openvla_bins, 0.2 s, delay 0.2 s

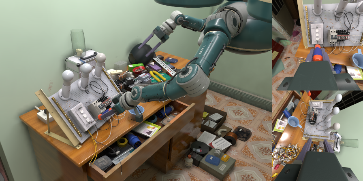R 41 -201 1273, -71 67 23, -69 -72 -2, 42. L -129 101 1067, -64 38 67, 47 -49 73, 25. Camera 909, 0 -86 -51

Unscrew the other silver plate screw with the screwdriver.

128 128 128 128 128 128 135 129 129 128 188 94 69 0
